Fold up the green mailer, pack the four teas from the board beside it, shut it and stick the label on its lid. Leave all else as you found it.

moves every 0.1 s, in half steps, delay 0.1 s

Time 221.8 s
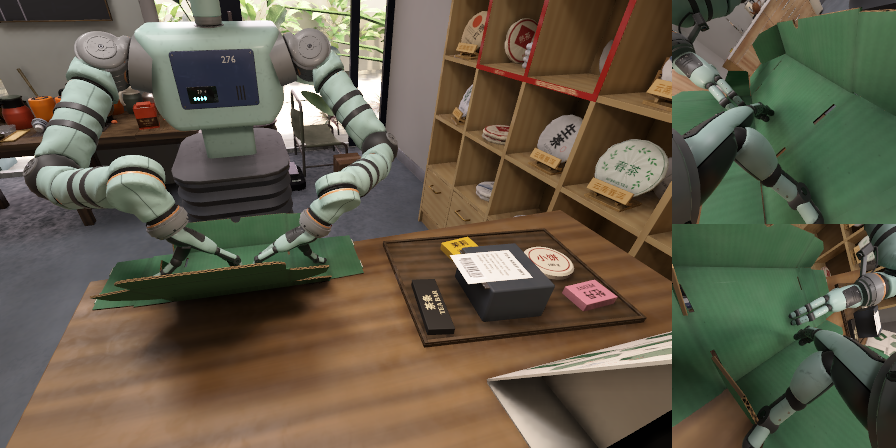C532 R437605368485592465587530540080t514468588i518610589m504611590e362570404 L475617390498600498596502527081t512532589i518390589m504389591e527577461

R490520544479500508500t507500500e481528524
R490524542485502504500
R494528524492502503500t505500501
R498528504497504503500t503501501
R501524494499502502500t501501501
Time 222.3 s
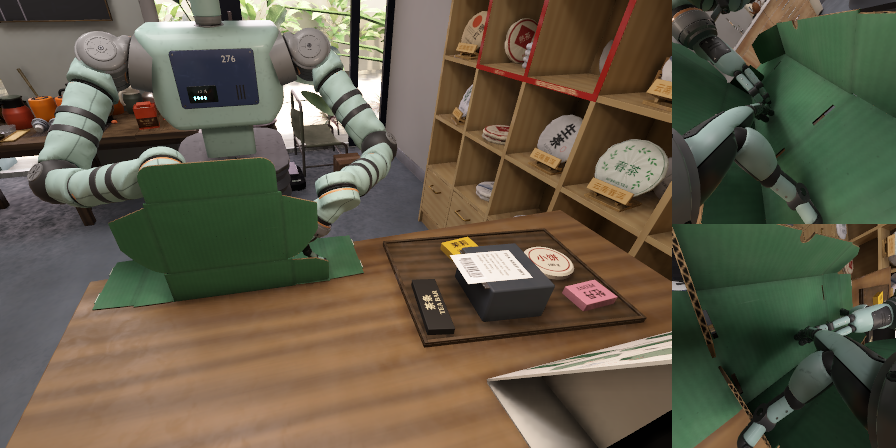C532 R434608377478585451583542536080t519468588i517609589m504611590e359574408 L475617391498600498596502527081t512531588i518390589m503389591e527577461

Ri502501501 Lt502490508
Rt499501501 Lt503490508m501523509
Rt497501502i504502501 Lt504490508
Rt496501501i505502500 L507526499
Rt495501502 L507500499t504490508
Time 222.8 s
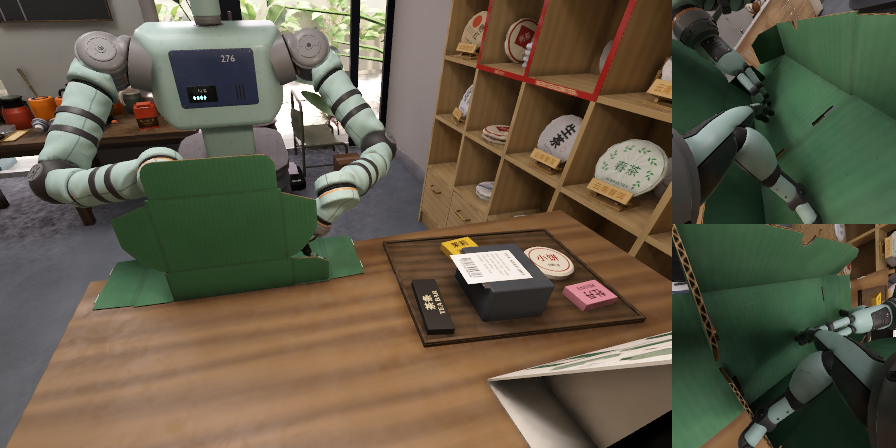C532 R434609378479585452584541536080t518468588i515609590m504611590e358575409 L475617391498600497596502527081t511531589i518390589m502390591e527577461

Ri506503499 L513474499t505490508m502522510
Rt496502501 L548468506505500489500m502516506
Rt497502501i506502499 L582470512504502482500t500505496m501496499
Rt497502501 L597472514502502481500t498508493m500482493
Ri505502498 L598472515502502481500t497509493m500480491
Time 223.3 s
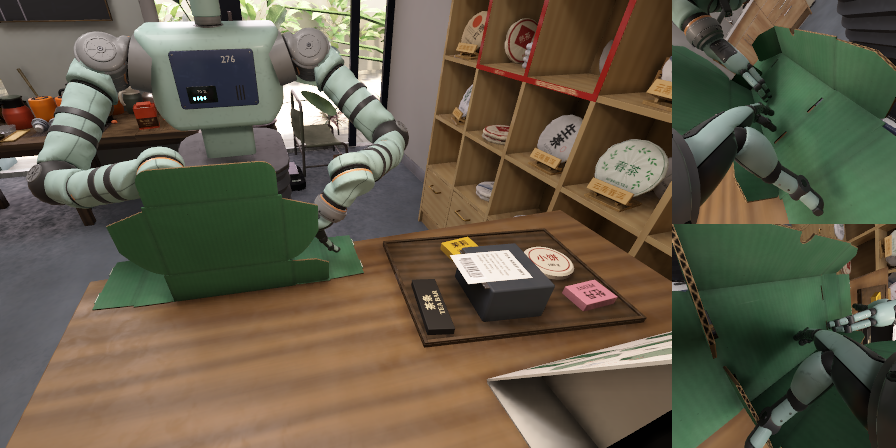C532 R434608377479585452584541535080t511468588i517609591m504611590e358575408 L488610393508600499596492527081t515524595i518390589m503408599e534571462

Rt500502502i505503498 L597472514502502481500e538464523
R501524494t502502502 L594474511502502481500m500493496
L587482501501502483500
Rt503501502 L574490485499500487500
Rt504502502 L549512454497500492500
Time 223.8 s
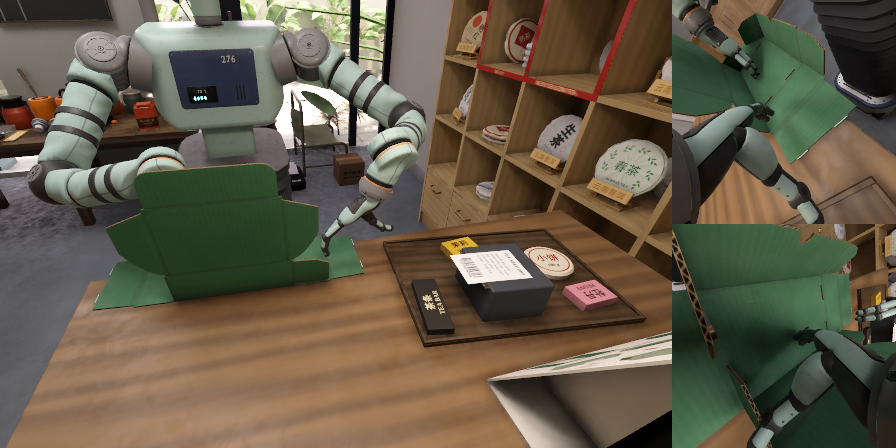C532 R435608377479585452584541535080t510469588i518609590m504611590e358575408 L514603396524597499594477525081t513531589i518390589m503389591e544561468

Ri505504497 L521530428495500498500
L484534436495502507500
Rt503502502i505505497 L460530463494502513500
L459518508
Rt503502503 L465506546498500504500
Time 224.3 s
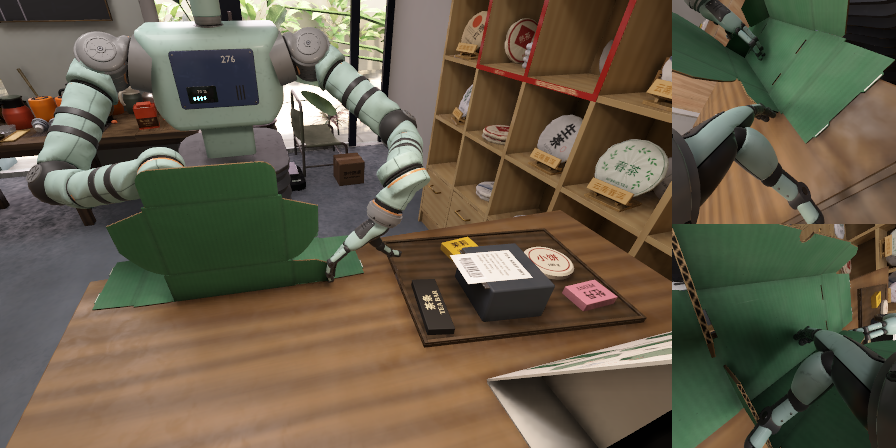C532 R435608377479585452584541535080t513468588i518609590m504611590e358575408 L514610383520598495595482525081t513531589i517397594m503389591e537564459

Rt502502503 L453504553499500502500i501491495
Ri504506496 L439502543i501489493
Ri504507495 L430502530i499488492
R499524493498502505500 L429502521i500494495e489518504
Rt501502502i504506495 L432500510i500496496e481520489
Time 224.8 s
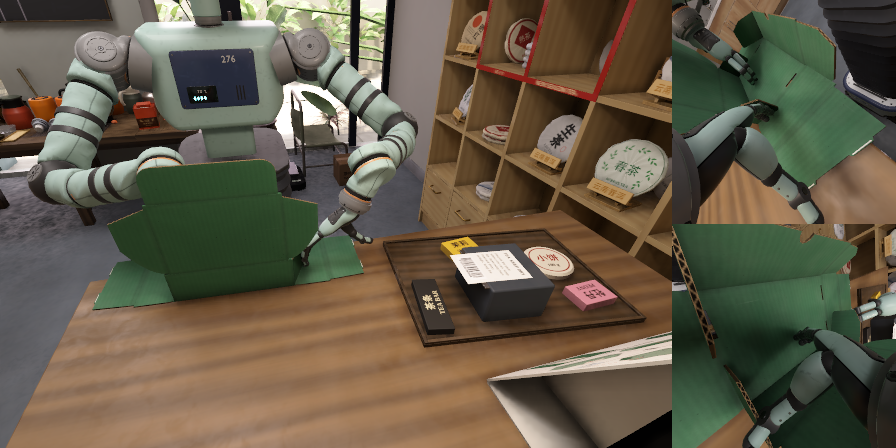C532 R434608377479585452584541535080t514469589i518610590m504611590e358575408 L499610396520598494595482525081t513531589i518388588m503389591e540567468

L438500497i500501501
Rt500502502 L447500472i500504503
Ri505505496 L456500450
L473500447
Rt500502502 L487500455
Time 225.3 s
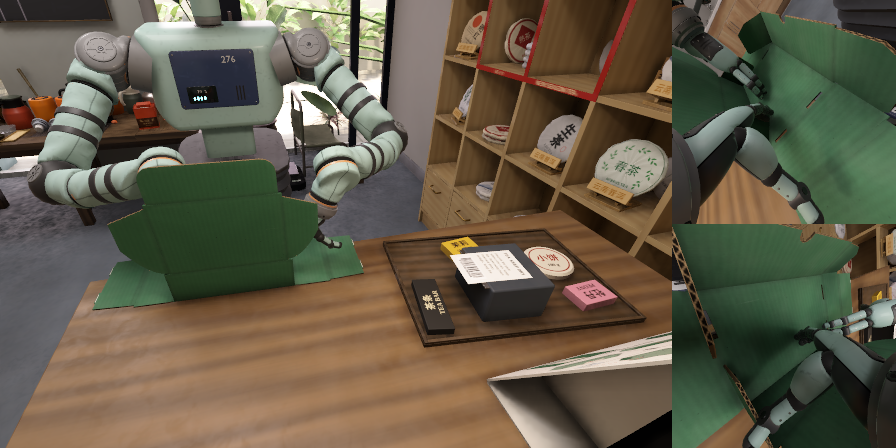C532 R434608377478585452584541535080t514469589i517610589m504611590e358575408 L484610390520598494595482525081t513531589i518389589m504390591e533571460

Ri505505497 L496500474m500499499
L504494495
Rt500502502 L515472526
Ri505505497 L524448550
Rt500502502 L525424542m499500500
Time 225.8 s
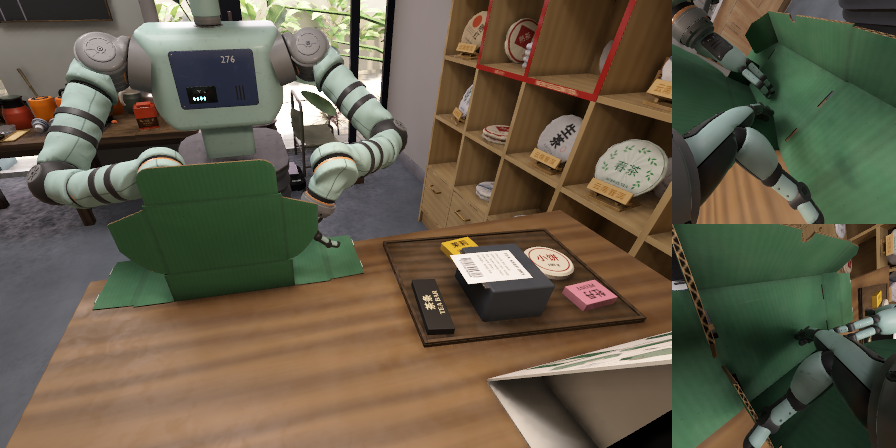C532 R434608377478585452584541535080t513469589i518611589m504611590e358575408 L484608388520598494595482525081t513531589i518389589m504389590e532569457

Rt500502502 L524414530
Ri505505497 L529442548507500503500e539464530
L539476571512500503500
Ri505504497 L543490582514500504500
L545496585514500504500
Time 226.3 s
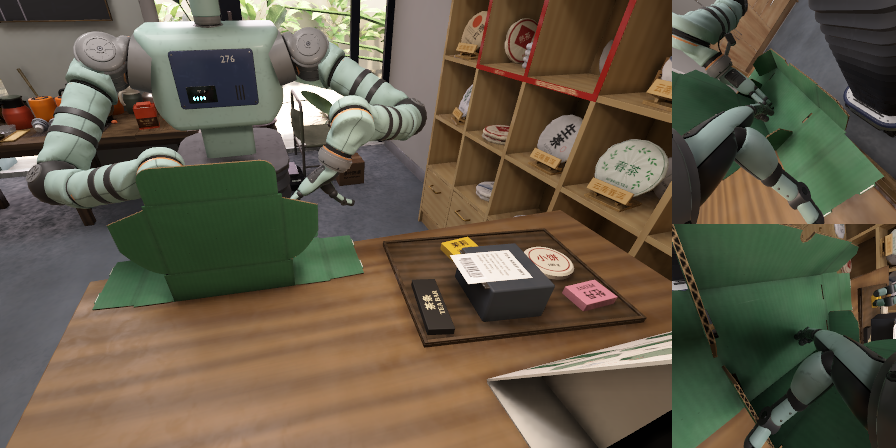C532 R434608377479585452584541535080t513469589i518611590m504611590e358575408 L491591403519598497595483525081t513531589i518389589m503389590e545559467

L546504584510500502500
L545514581508500501500
L544524578e519488591
L541536570
L528554551
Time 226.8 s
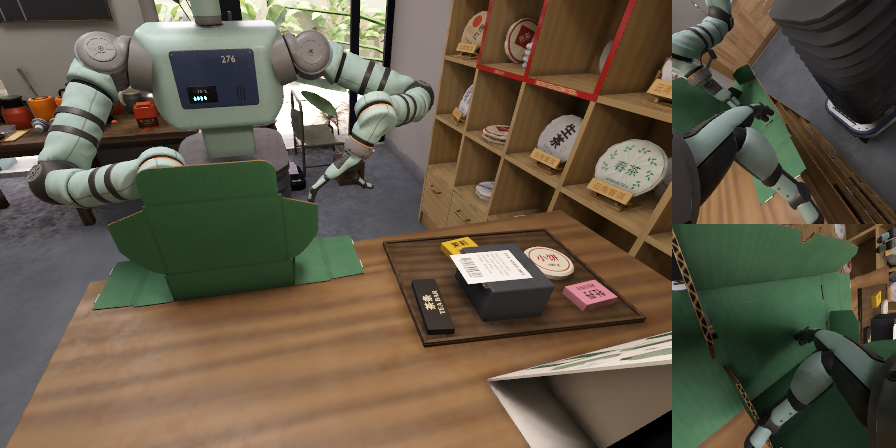C532 R434608377479585452584541535080t512469589i518610590m504611590e358575408 L503594427517599503596483524081t513531589i518389589m503389590e554553491

Ri506504497 L512566527
R501524494 L486564498
L467552477
Rt502502502 L480524452
L498498434e486520443
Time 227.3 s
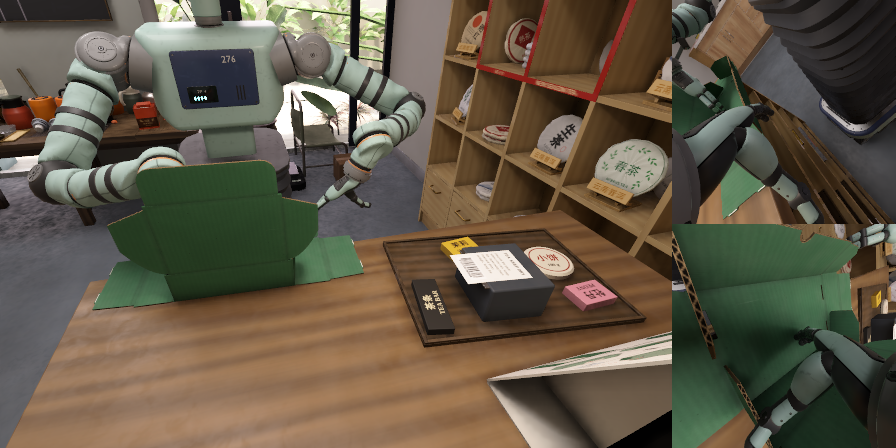C532 R435608377479585452584541535080t512469589i517610590m504611590e358575408 L503610432517598504596483524081t513531589i518389589m503389590e550562497

L497482431
L484476432
L466476437
L455482443
L445490452
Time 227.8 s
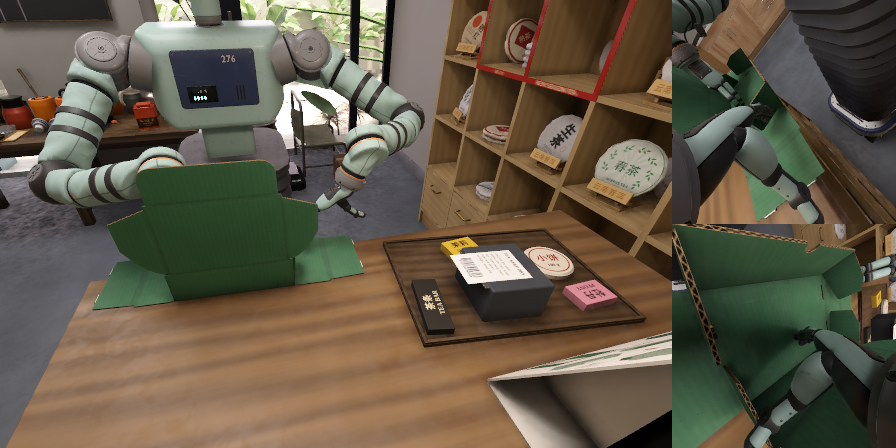C532 R435608377479585452584541535080t513469589i518610590m504611590e358575409 L498606415517598504596482523081t513531589i518389589m504390591e546564479

L439500465
L436510492
L438516517e476530494
Ri506504498 L452518529
L469518530
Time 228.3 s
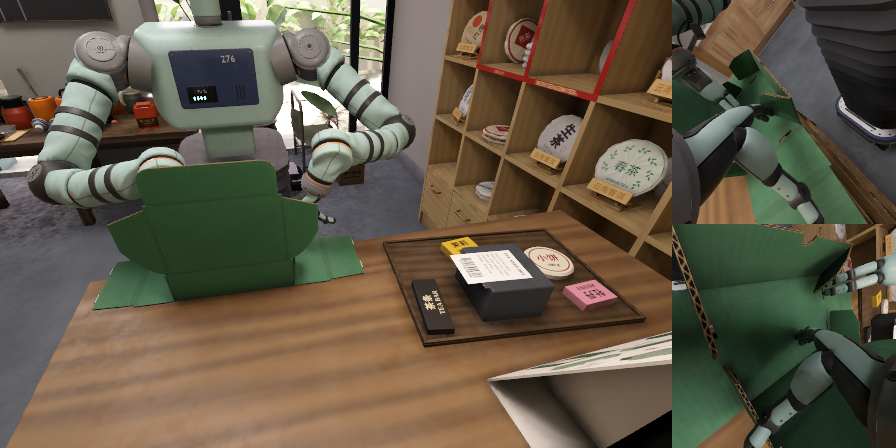C532 R434608377478585452584541535080t513469589i518610589m504611590e358575408 L481607410517598504595482524081t513531589i518390590m503389591e539569469

L486512518
Rt502503503 L502500501
L531488479
L562476464
Ri507503498 L579474480
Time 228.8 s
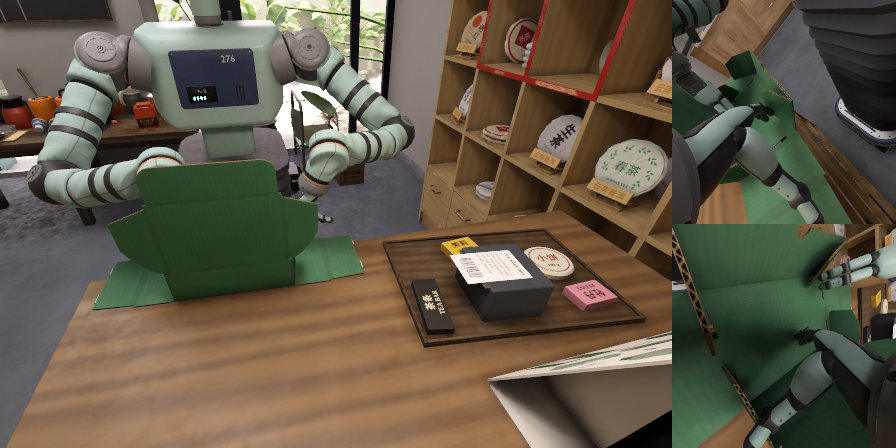C532 R434608377479585452584541535080t513469589i518611590m504611590e358575409 L481607412517598504596483524081t513531589i518390589m503389590e539570470

L589482506499500502500e534474541
L597502518498490510500e531492573
Rt501503503 L600520522494480519500e522504590
L590528529492476523500e512510597
Ri506503497 L571530533490476524500
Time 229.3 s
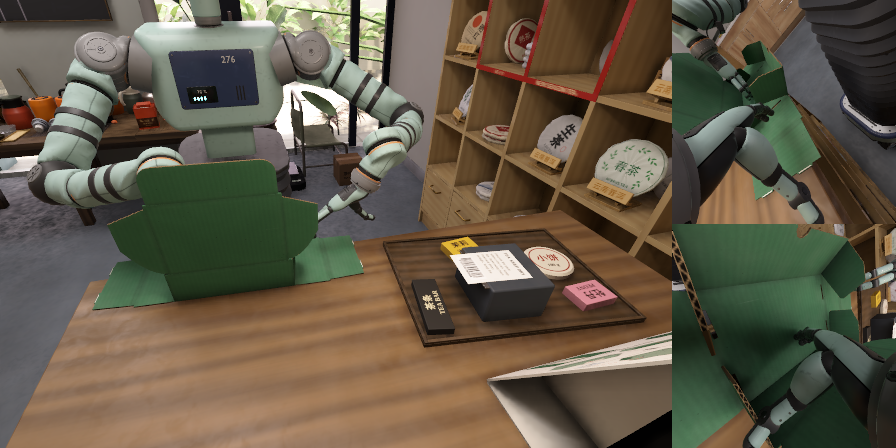C532 R434608377479585452584541535080t514469589i518610590m504611590e358575408 L506607415506600501594494534081t513531589i518390590m503389590e547565485

Rt500503503i506503497 L549528539488478523500
L536526542486478522500
L527526543485478524500
L525528542485478524500
L524528539485476524500
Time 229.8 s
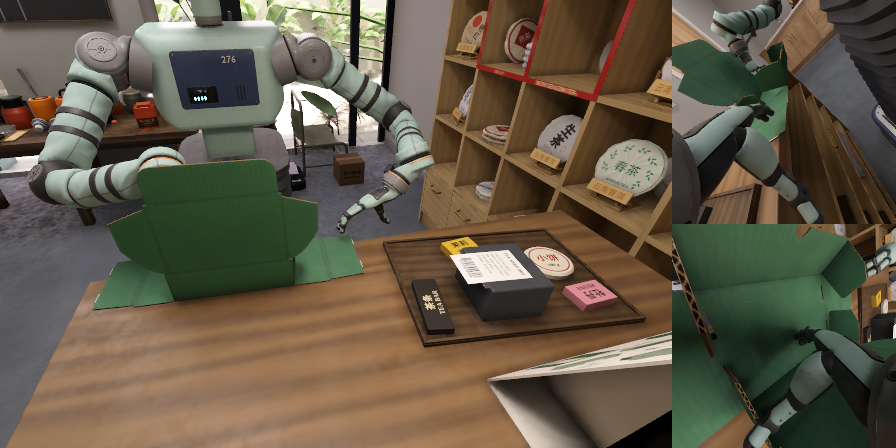C532 R435608377478585452584541535080t513469589i518610589m504611590e358575408 L517615426483598487583521552081t513531589i518390590m503389590e544571511

L521530537488478523500
L517542527487482520500
L508554512488488517500
L492554492490498513500
L477544477492506509500
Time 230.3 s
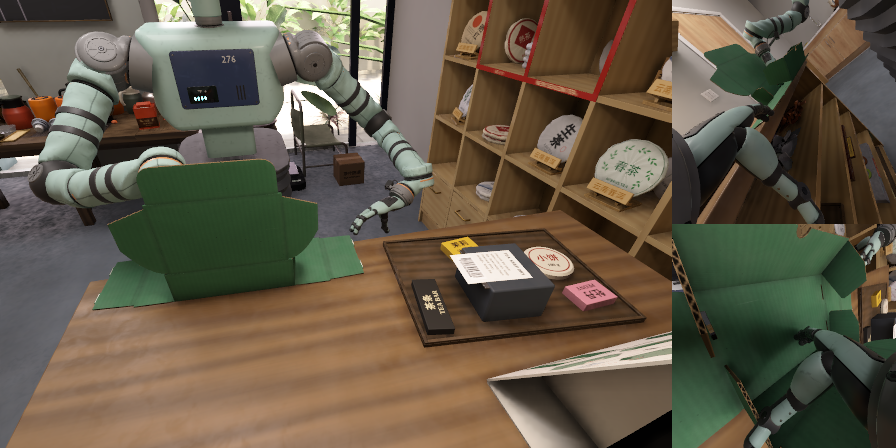C532 R435608377478585451584541534080t513469589i518610589m504611590e358575408 L521624434469591471568542560081t513531589i518390590m503389590e532580525

L471516467495514507500
L471484467498518505500
Ri507504498 L473458477499508502500
Rt501503502 L473444486503500497500m503493497
Ri507507496 L477460492504500495500m503492497
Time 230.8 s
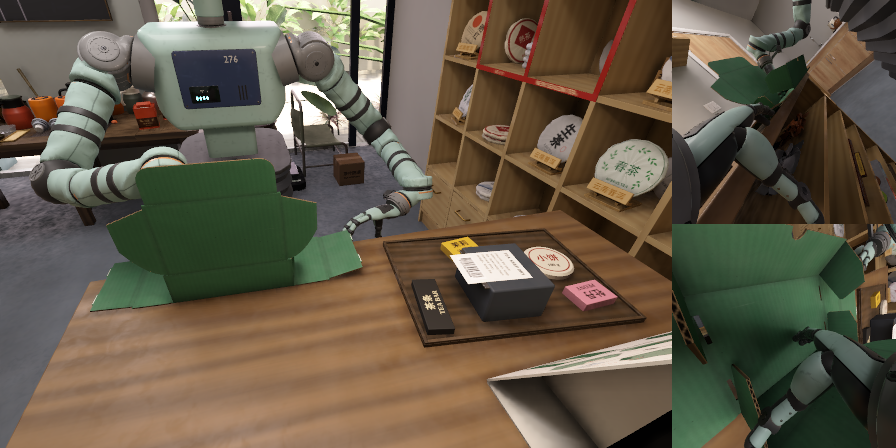C532 R436608378479585452584541535080t512469589i518607591m504611590e358575408 L516625428459586469568552552081t513531589i518390590m500395593e530584518

Ri507507495 Lm504494498
Ri508506496 Lm505497499
Rt502503502 L500500496m504499500
hold
L503498499501500498500m501501500
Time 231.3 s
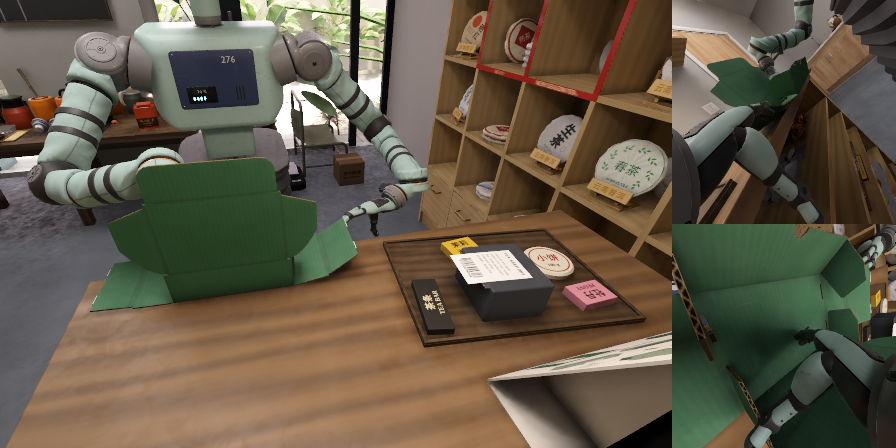C532 R434608377479585452585541534080t513469588i517611589m504611590e358575409 L513620428460587470569550553081t513531589i518390590m505387590e532582520

hold
L496482494503498499500m500501500
Rt502503503i509504497 L487454490503494497500
L479440484507490494500m499500500
L471440476512490492500m499500500
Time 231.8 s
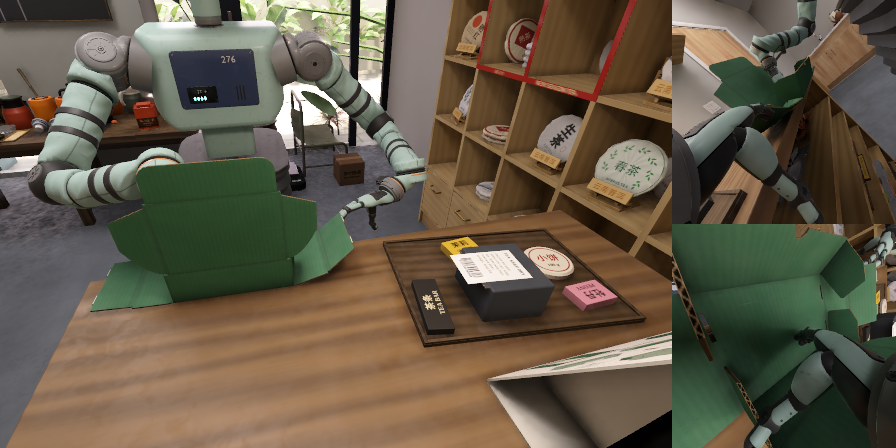C532 R434608377479585452585540535080t513469588i517610590m504611590e358575409 L511614427464588470568547556081t513531589i518390590m506389591e533580521

L466442472514490493500m498500500e531472483
Rt502503503i510505497 L465442470512488492500e531472474
L456448472512486492500e529474469
Rt503503503 L444460473513482495500e521484463
L437466475512480497500e513496455
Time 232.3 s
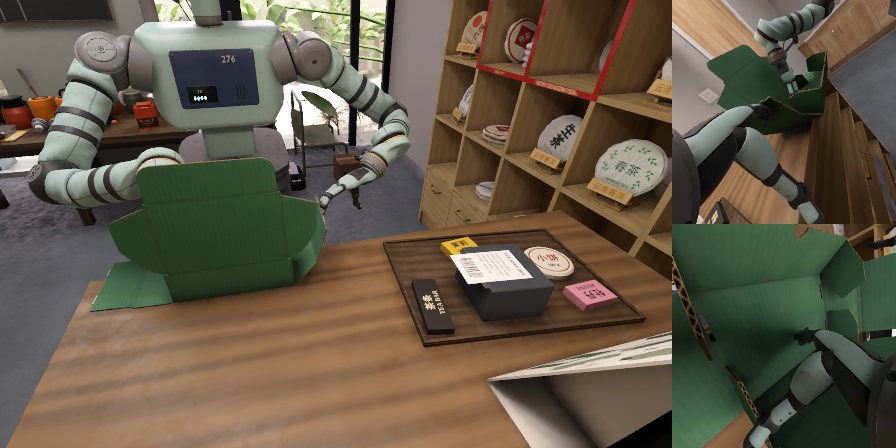C532 R435608377479585452585540535080t513469589i517610590m504611590e358575409 L500599420475594478564533570081t513531589i518391590m503389591e542572515

Ri510504496 L434468476512480497500e506506446
L435480478511474500500e488526449
Ri510504495 L436496481505470504500i500498499e462552466
L435506484501468507500e440570473
L433508484501466507500i501499499
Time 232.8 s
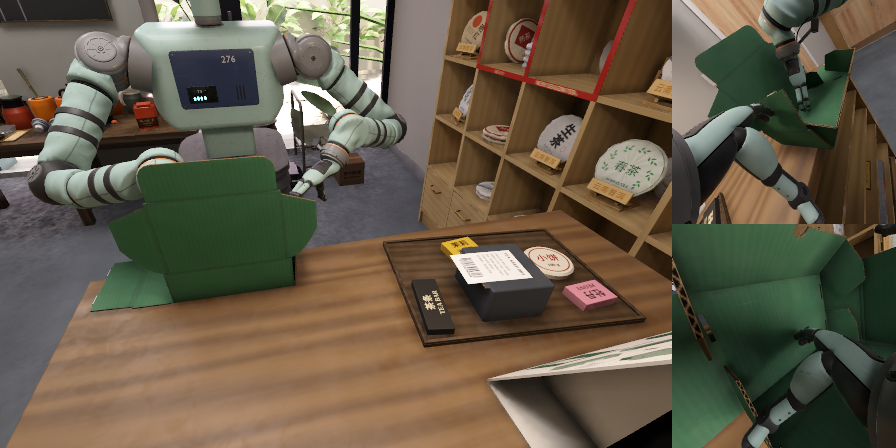C532 R435608377479585452585541534080t515469589i518610589m504611590e358575409 L482594415480596481544526586081t513531589i517390590m503389591e540577503

L441508485499466508500
Rt501504502i509504497 L456508490493468510500
Rt500504502 L469510495491472511500
Ri509504498 L477512497488472512500i503500501
Rt501504503 L480512496487472514500i503501501
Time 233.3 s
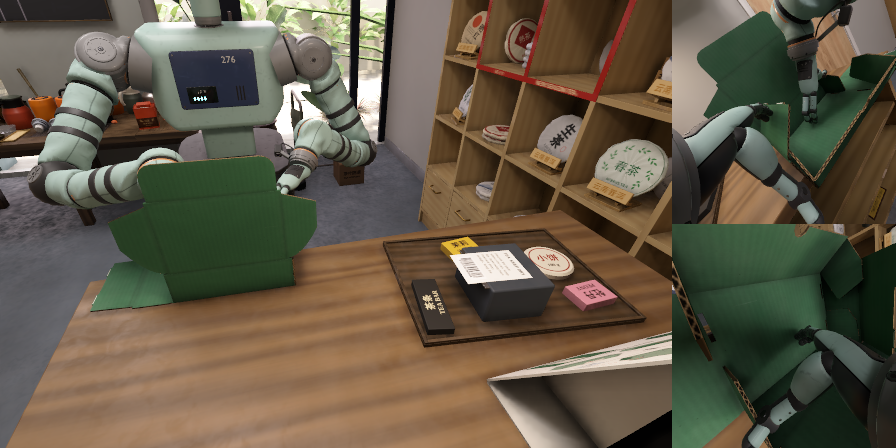C532 R435609377479585452585541534080t515468588i518610588m504611590e358575408 L469596412478592469513534593081t513531589i516389588m503389591e519595502

Rt502504503 L483512495487474514500
Ri510504498 L485512489485478515500
L490514483480482515500
Ri510503498 L496516470479490513500i502502501
Rt502504503 L504514456484496512500
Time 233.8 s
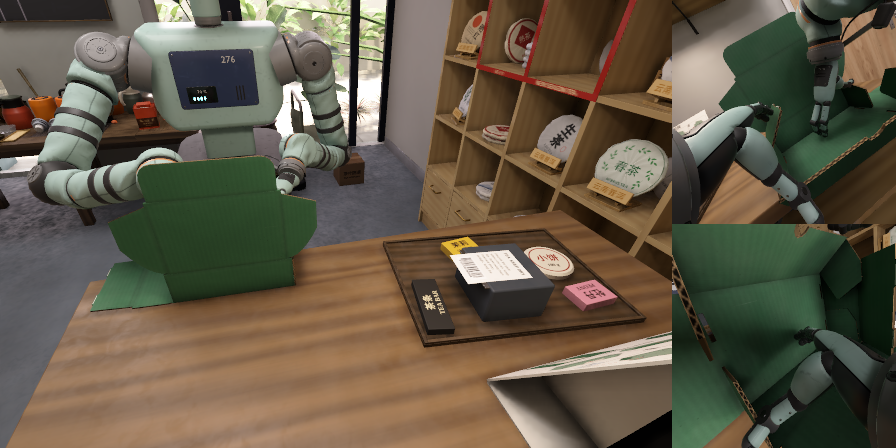C532 R434609377479585452585540534080t515468588i518611589m504611590e358575409 L464598409473582449487549586081t513531589i518389589m503389591e500601514

Ri510503498 L502518460496500500500i501502502
Rt503504503 L493526475512506483500
Rt503504504i510503498 L490526487522506475500
L498522495525504472500i500503502
L501520498529500473500
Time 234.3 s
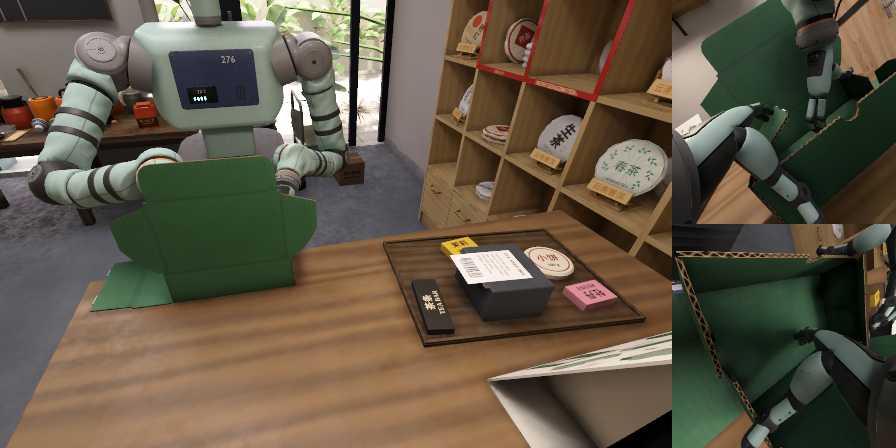C532 R435608377479585452585540534080t516468588i518610590m504611590e358575409 L463603402481586453493546588081t513531589i519389589m503389591e498602507

Rt501504504 L503520499530496476500e478504455
L503518499531494479500i499501502m500501501e490502448
L500516500534494482500t500500499i499501501e495498441
Rt500504503 L500514500537492486500i499499499e490496439
L500512500538492488500m500503502e481496439
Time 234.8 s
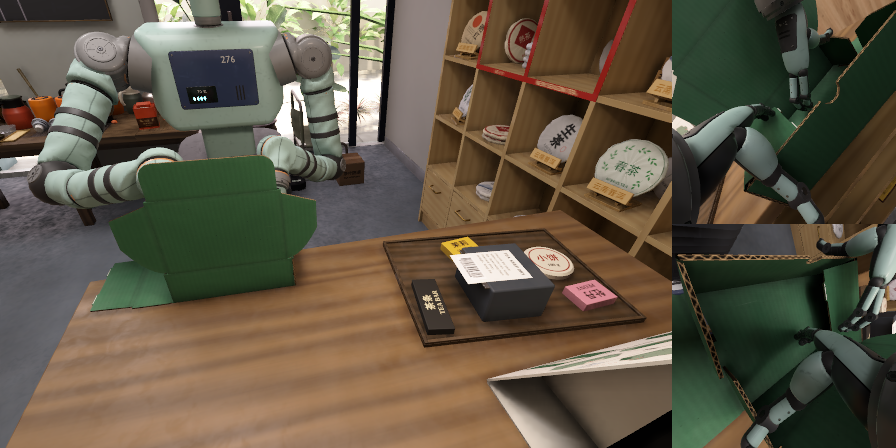C532 R434608377479585452585540534080t515469589i518611589m504611590e358575409 L463607404501598479496521598081t513531589i518392591m504387590e495603495

Ri510502498 L503510499537492490500e475496439
Rt500504503 L508506497538490488500m499505502e472492440
L512502497533500488500t501500501m499505503e488490449
Ri510502499 L518500499524518495500m499505503e517488466
Rt500505503 L523500503518526499500m499504503e538488477
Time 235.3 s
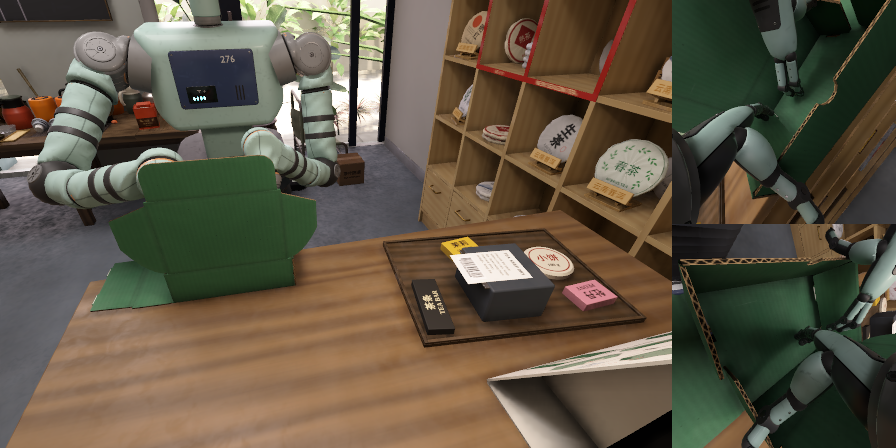C532 R434609377479585452585540534080t515468588i518611589m504611590e358575409 L464608405512599508494493600081t513531589i518390590m504389590e491601479

Ri510501500 L524498504518528499500m498504502e547484477
L523498503517528501500t499500500e540484478
L522498501517530501500
Rt501505504 L522498501517530501500
L522498499517528501500
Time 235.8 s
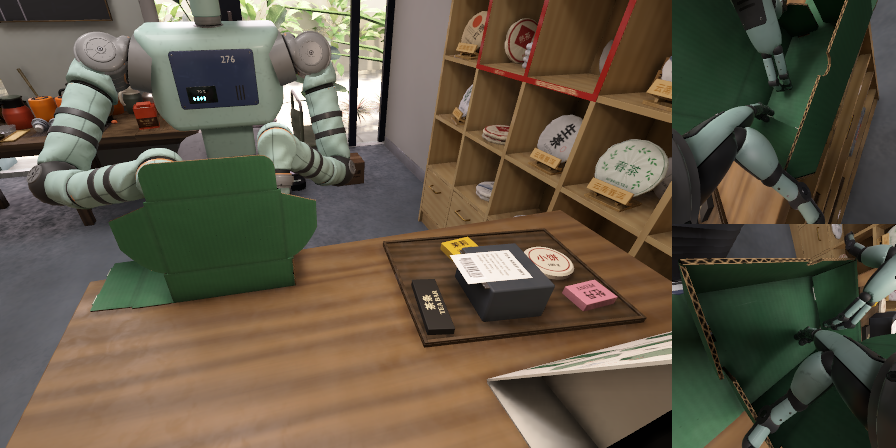C532 R434609377479585452585540534080t515468588i518611589m504611590e358575409 L469607406516597518522479595081t513531589i518390590m503390591e501597473

L521498498517528501500m499502502
Ri510501500 L519498495515528500500
L517498496511520500500m499502501
Rt501505505
Lm499501501
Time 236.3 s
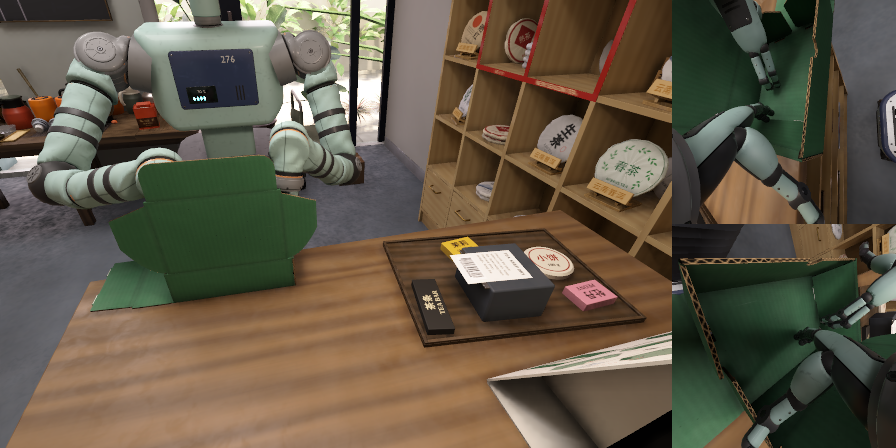C532 R435608377479585452585540534080t515468588i518610590m504611590e358575409 L473606406521595524543469585081t513531589i518390590m503390591e505594469

Ri510500499
Rt500505504
hold
hold
Rt500505504 Lm500502501
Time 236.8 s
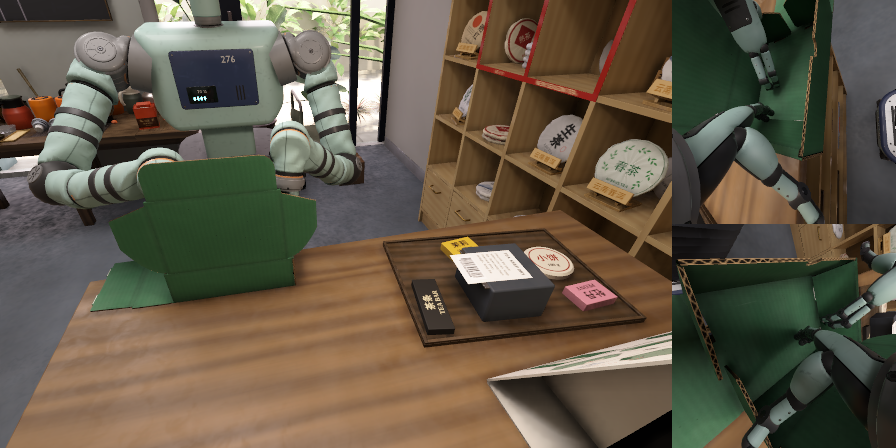C532 R435609377479585452585540534080t515469589i518610589m504611590e358575409 L473606406521595524543468585081t513531589i518390590m503389591e505594469

hold
L505502489501506503500t500495505i500505505m500507505
L507504475498520505500t500490509i500511509m500512509
L510504467495528507500t500489509i500511509m500512509
L513502466492532508500t500491506i500513509m499512508
Rt499505504i511501501 L512502468490534509500t500494503i500513508m499513507
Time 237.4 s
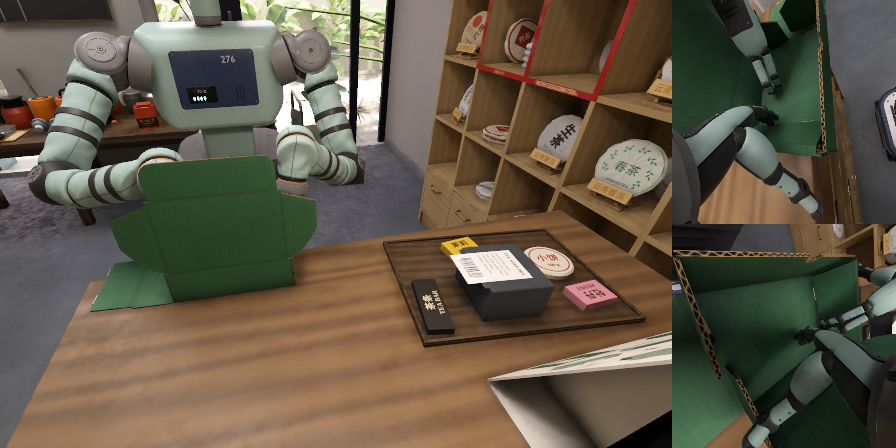C532 R435609377479585452585540534080t514469589i518610589m504611590e358575409 L474607401521596519557473577081t513522597i518400598m505399599e507593467

L510504472488534508500t500496502i500514507m499500500e501500498
L509506475488534508500t500495502i500515504e497500501
L507506479488534508500t500494503i500512502e502498501
Rt500505503 L508504482489530506500t500492503i499497499e503498499
Ri510500499 L506504487491522505500t500492503
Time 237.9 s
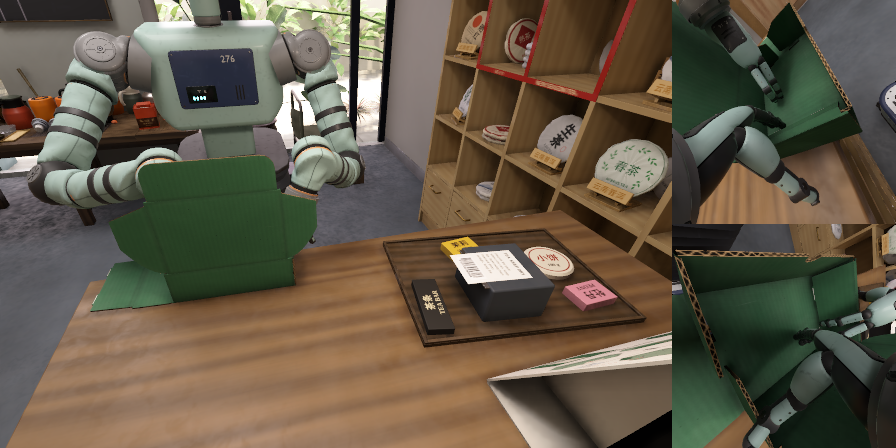C532 R435608377479585452585540534080t514469589i518610591m504611590e358575409 L476608394517599501581485556081t513514601i519417605m504401600e508592466

L504504491491518505500t500490503
L504504491492518503500t500492502
Rt501505504i510500499 L502504490492522503500t500494501
L500506489491528505500t500496500i500501500
Rt502505504 L502504490492524503500t500493500
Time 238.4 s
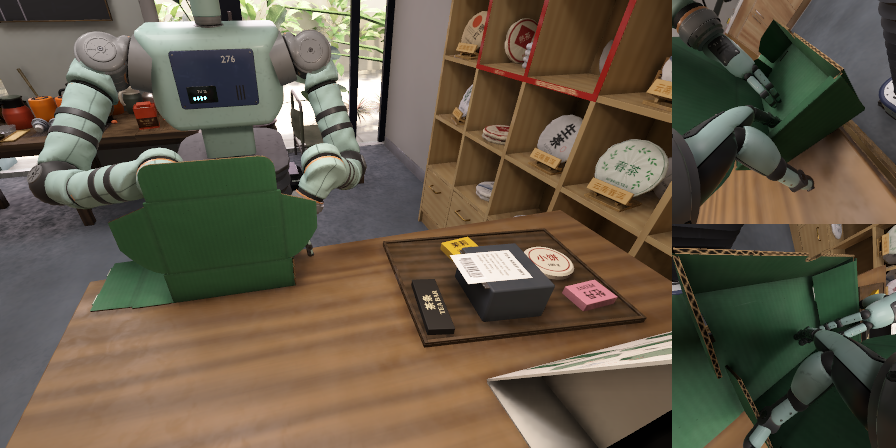C532 R435609377479585452585540534080t514469588i518610589m504611590e358575409 L476610391512599490592493538081t513503605i517409603m504401600e508592466

Lt500489500
L501500498499502502500t500489500
Rt502505504 Lt500490500i501500500
Lt500501500i500502501m500502501
Lt500490500i500511503m500507502
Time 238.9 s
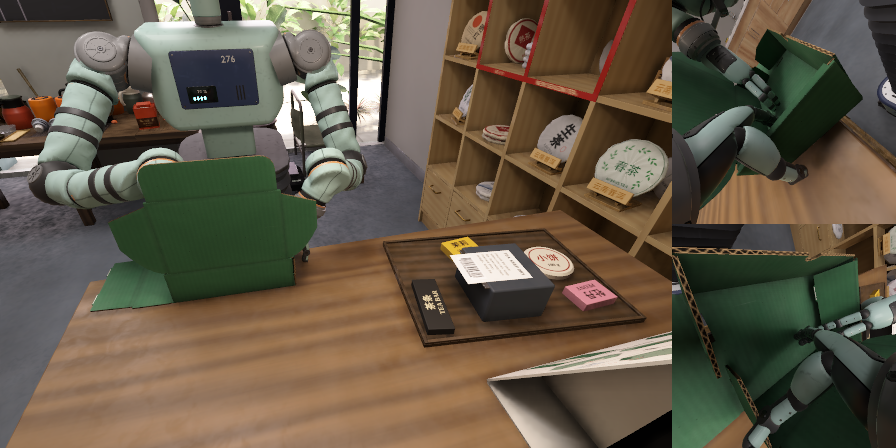C532 R435609377479585452585540534080t514468588i518610589m504611590e358575409 L476610390509599486595496531073t513490605i518408603m504401600e509591466

Lt501479496i499519504m500511502
L503500497490506498500t502474495i499520504m500510502
Ri510501501 L505502493478512495500t502477493i499519502m500508501
L504500495480510496500t501493498i500510501m500503500
Rt502505505 Lt501483493i500520497m500516502e490508509
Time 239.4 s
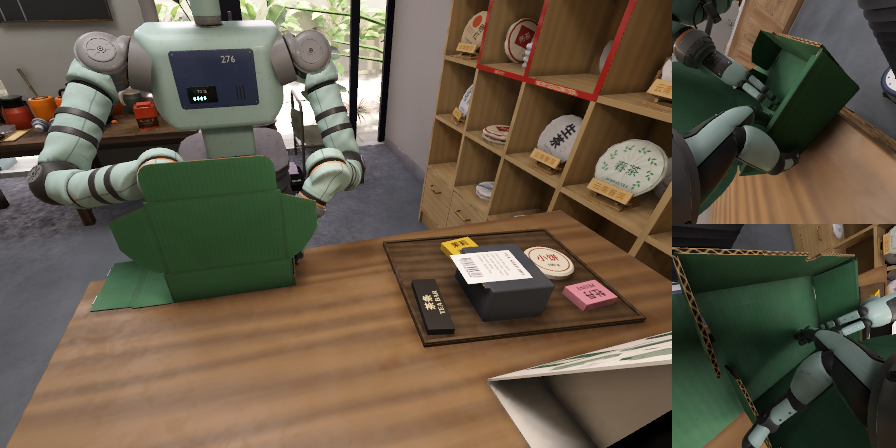C532 R435608377479585452585540534080t515468588i518610590m504611590e358575409 L476610389510597476596496526038t515470601i517427607m504413603e508592468

L502500496t500482492i500518496m500516502
Ri509501499 Lt500480491i500517496m500515501
Rt502505504 Lt501476489i500518495m500513499
Rt501505504 Lt501475489i499520496m500509499
Lt501474487i499521495m500507499
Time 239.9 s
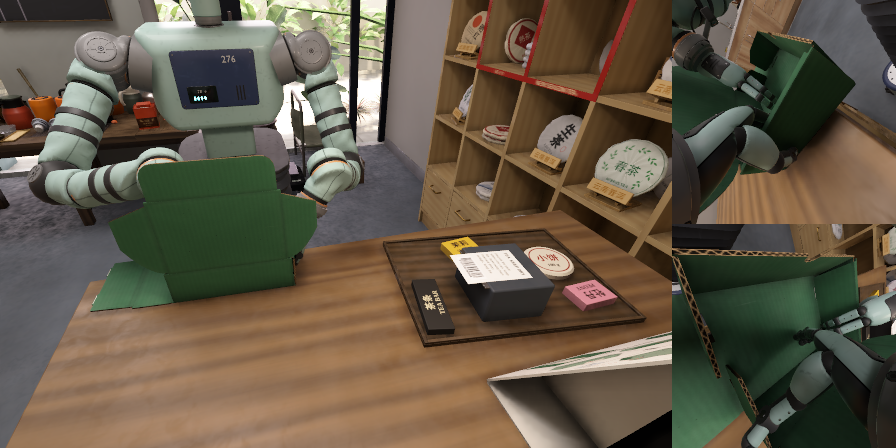C532 R435608377479585452585540534080t515469589i518610590m504611590e358575409 L477610389510596474597496526023t515467601i518433605m504431604e507593469

Rt501505503 Lt501473486i499522494m500506499
Rt501505503i509502498 Lt502472485i500522494m500506499
Lt502472484i500520494m500506499
Lt502473484
Ri509504498 L489498495t503473484i499516494m500504499
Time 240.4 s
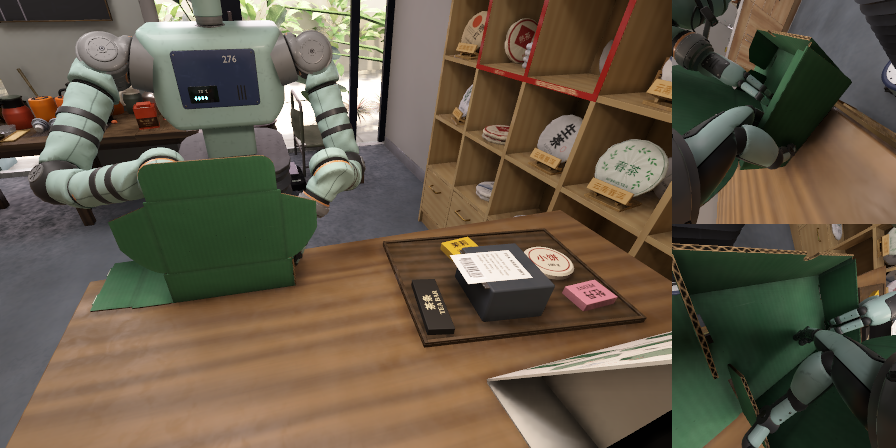C532 R435608377479585452585540535080t515469589i518608590m504611590e358575409 L478610389511596474597496526006t515462601i518446603m504441603e507593469

hold
Ri509504498 Lm500502500
Rt502505503i509504497
Lt503472482
Ri509505496
Rt502505504
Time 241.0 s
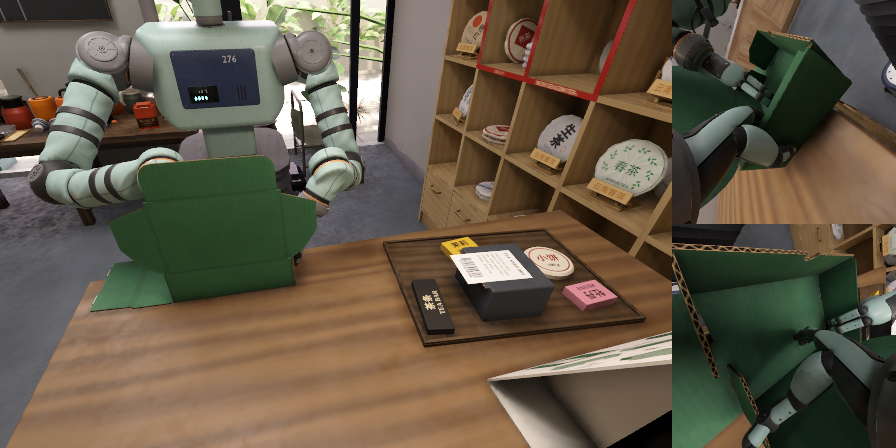C532 R435608377479585452585540535080t515469588i518609590m504611590e358575409 L478610389511596474597496526005t515462602i516446603m504444602e507593469

Rt503505504 L489500495496500500500
Ri509505497 L488504497484500497500
Ri509505497 L489508500472500494500
L489510500466500492500
Ri509506496 L489514500465502491500
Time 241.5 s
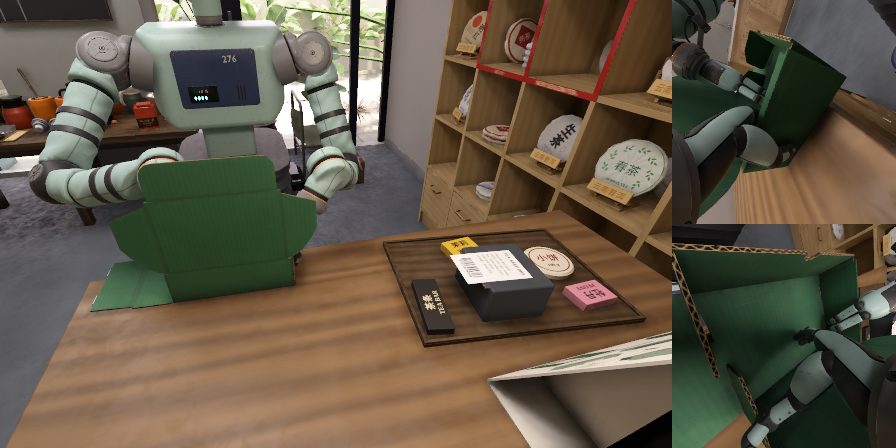C532 R435608377479585452585540535080t516469588i518609590m504611590e358575409 L478610389514590459596497526005t514462602i516446603m504444603e505596474

L492516499465502491500
L493516497470500493500
Rt502504503 L493516497483500495500
hold
hold
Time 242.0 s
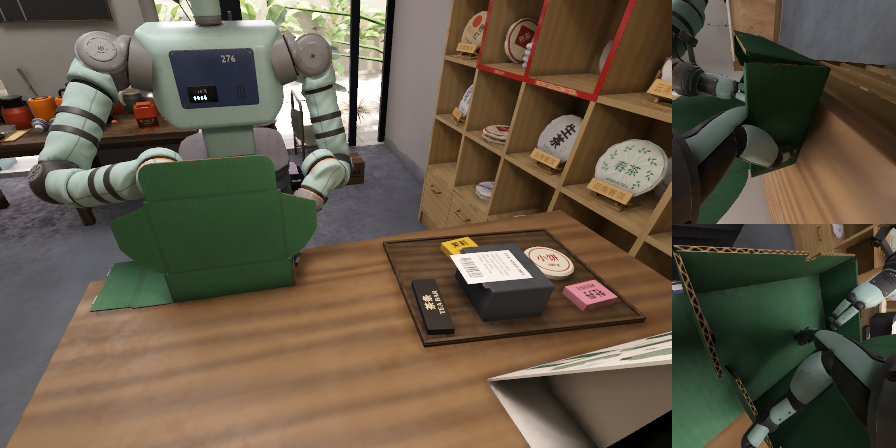C532 R434608377479585452585540534080t516469588i517611590m504611590e358575409 L477611390520578441596497528005t514463603i516448603m504444602e501600485

hold
hold
hold
L495514496t504474485i501512496
Ri510504496 L495512496t501489495i500505498
Rt502505504 L495510496t500501500i499500500
